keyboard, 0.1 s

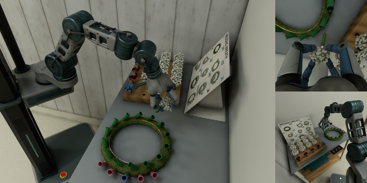R 109 650 691, 34 94 0, 65 -24 72, 45, tips 0 -34 157, 34 0 157, 0 31 156, -36 0 157. Base. Camera 796, -1 65 76, 100 2 0

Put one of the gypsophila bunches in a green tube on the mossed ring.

> d2 f2 s6 e3 j2 x15 index 1 1 0 middle 0 1 1 ring 0 1 -1
